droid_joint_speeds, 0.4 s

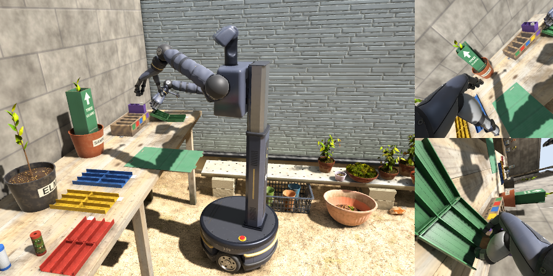R joints 57 28 -44 66 89 -69 -102, 678 -142 66, 54 18 -82, -31 95 0, 23, tips 15 18 124, 15 69 126, 6 44 71, -10 41 63, -21 39 57. L joints 62 120 -27 127 113 -76 21, 318 410 351, 0 0 -100, -100 0 0, 96, tips 15 12 123, 21 -106 124, 4 -106 125, -13 -107 122, -28 -104 102. Torso joints 690. Base. Camera -461 1580 688, 36 -85 -39, -93 -38 -4

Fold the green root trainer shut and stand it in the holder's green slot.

[0.53, -0.11, -0.24, -0.34, 0.17, -0.85, 0.61, 0.91, 0.000, 0.000, 0.000, 0.000, 0.000, 0.000, 0.000, 0.000, 0.000, 0.000, 0.000, 0.000, 0.000, 0.000, 0.000, -0.01, 0.00, 0.02, 0.00, 0.01, -0.01, 0.01, 0.00, 0.000, 0.000, 0.000, 0.000, 0.000, 0.000, 0.000, 0.000, 0.000, 0.000, 0.000, 0.000, 0.000, 0.000, 0.000, -0.002, 0.000, 0.000, 0.000]
